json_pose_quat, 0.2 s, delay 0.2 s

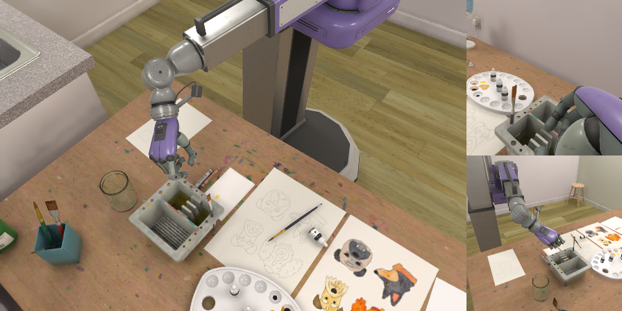R 139 -709 149, 46 15 -88, 45 -89 9, 7, tips 17 29 104, 18 66 105, 6 36 87, -9 32 78, -18 32 70. Camera 537 -928 828, -43 39 -81, 69 72 -3
{"arm": {"position": [0.139, -0.709, 0.149], "rotation": [0.015, -0.939, -0.236, -0.249], "gripper": 0.007, "thumb": [0.017, 0.029, 0.104], "index": [0.018, 0.066, 0.105], "middle": [0.006, 0.036, 0.087], "ring": [-0.009, 0.032, 0.078], "little": [-0.018, 0.032, 0.070]}}

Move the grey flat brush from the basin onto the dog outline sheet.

{"arm": {"position": [0.186, -0.729, 0.138], "rotation": [0.028, -0.935, -0.117, -0.333], "gripper": 0.008, "middle": [0.006, 0.037, 0.087], "little": [-0.018, 0.032, 0.071]}}
